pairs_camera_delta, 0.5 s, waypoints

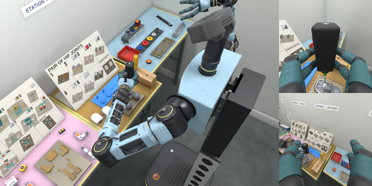R 211 -427 1146, -95 11 28, 7 -83 56, 112, tips 19 -66 131, 19 66 131, -19 66 131, -19 -66 131. L -54 -107 1287, 17 -63 76, 99 14 -10, 35, tips 19 25 130, 19 -26 130, -19 -26 131, -19 25 130. Base. Camera 1155, 0 -62 -79

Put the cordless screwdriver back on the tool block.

R: position x=+1 y=+0 z=+1 rotation rx=-0.1 ry=+0.0 rz=+0.0 | L: position x=+96 y=-105 z=+54 rotation rx=-0.2 ry=+14.6 rz=+18.1 grip=-15 thumb thumb_x=-1 thumb_y=-24 thumb_z=-9 index index_x=+1 index_y=+37 index_z=-18 middle middle_x=+1 middle_y=+38 middle_z=-17 ring ring_x=+1 ring_y=-38 ring_z=-20 | base forward=+0 left=+0 turn_left=+0.0
